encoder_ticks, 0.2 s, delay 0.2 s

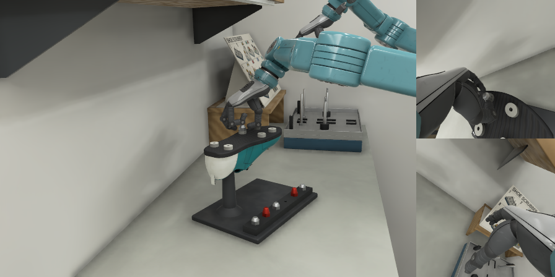R joints 118 41 -71 99 78 -98 55, 532 -196 353, 0 0 -100, 100 0 0, 96, tips 15 -12 123, 21 106 124, 4 106 125. L joints 117 32 -103 91 69 -90 96, 603 213 196, 0 0 -100, -79 -62 0, 14, tips 17 -26 107, 18 -67 108, 6 -44 74. Torso joints 273. Base. Camera 197 1125 470, 47 -84 -28, -88 -48 -5
3393,2519,1234,3175,2934,928,2669,96,15,-12,123,21,106,124,4,106,125,3380,2414,876,3079,2828,1025,3136,14,17,-26,107,18,-67,108,6,-44,74,273,0,0,2048

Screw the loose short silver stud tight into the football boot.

3393,2519,1235,3175,2935,928,2669,96,15,-12,123,21,106,124,4,106,125,3374,2379,876,3042,2837,971,3203,14,17,-27,107,18,-66,108,6,-44,74,273,0,0,2048
